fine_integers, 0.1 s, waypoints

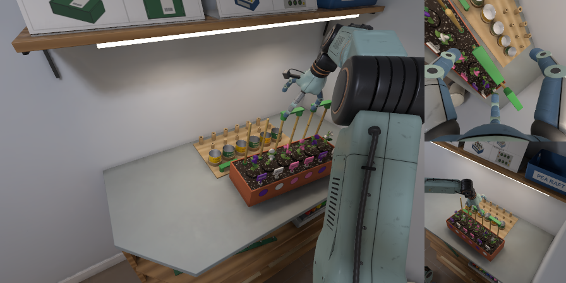R 500 -433 1199, 37 -3 -93, 38 -91 19, 130, tips 0 -73 146, 63 36 147, -63 36 147. Base. Camera 44 169 1574, 68 -37 -63, -48 -88 0
49957,-43261,119913,29087,6354,5514,12989,0,-7300,14643,6327,3645,14685,-6310,3634,14651,0,0,0

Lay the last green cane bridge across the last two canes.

53618,-40693,120913,29035,6355,5611,12905,0,-7251,14649,6330,3658,14687,-6296,3616,14652,7,-13,1
